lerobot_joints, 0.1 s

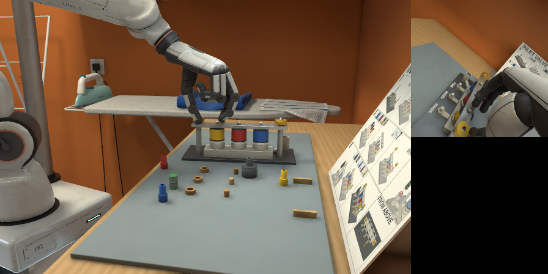R joints -47 -22 127 -37 43 27, 413 314 127, 10 5 -99, 91 41 11, 40, tips 16 34 177, 34 96 178, 9 95 178, -14 57 93, -30 55 85. Torso joints 368. Base. Camera 872 -499 320, -49 83 -26, 86 50 -1
{"j1.pos": -46.6, "j2.pos": -21.5, "j3.pos": 126.7, "j4.pos": -36.9, "j5.pos": 42.6, "j6.pos": 27.1, "grip.pos": 29, "thumb_x.pos": 16.1, "thumb_y.pos": 34.3, "thumb_z.pos": 176.9, "index_x.pos": 34.1, "index_y.pos": 95.6, "index_z.pos": 178.2, "middle_x.pos": 9.1, "middle_y.pos": 94.9, "middle_z.pos": 177.8, "ring_x.pos": -14.1, "ring_y.pos": 57.0, "ring_z.pos": 93.5, "little_x.pos": -30.0, "little_y.pos": 55.3, "little_z.pos": 84.8, "t1.pos": 368.3, "forward.pos": 0.0, "left.pos": 0.0, "turn_left.pos": 0.0}

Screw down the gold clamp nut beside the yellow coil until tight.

{"j1.pos": -47.8, "j2.pos": -22.5, "j3.pos": 127.5, "j4.pos": -38.1, "j5.pos": 43.5, "j6.pos": 28.4, "grip.pos": 33, "thumb_x.pos": 22.2, "thumb_y.pos": 29.5, "thumb_z.pos": 177.8, "index_x.pos": 34.1, "index_y.pos": 95.6, "index_z.pos": 178.2, "middle_x.pos": 9.1, "middle_y.pos": 94.8, "middle_z.pos": 177.9, "ring_x.pos": -14.2, "ring_y.pos": 57.2, "ring_z.pos": 93.6, "little_x.pos": -29.6, "little_y.pos": 55.2, "little_z.pos": 84.7, "t1.pos": 368.3, "forward.pos": -0.1, "left.pos": 0.1, "turn_left.pos": 0.0}
